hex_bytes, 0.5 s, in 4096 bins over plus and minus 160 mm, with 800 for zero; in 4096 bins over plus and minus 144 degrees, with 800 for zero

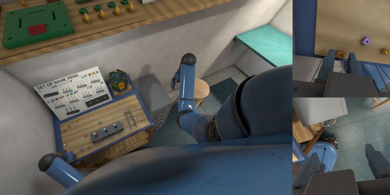R 227 701 505, 0 100 0, 94 0 35, 94. L -475 878 64, -7 98 16, 91 0 41, 28. Base. Camera 927, 0 87 50, 100 0 0

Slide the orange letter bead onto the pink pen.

8008008008008008000007DD8028CB800800800B27800800800
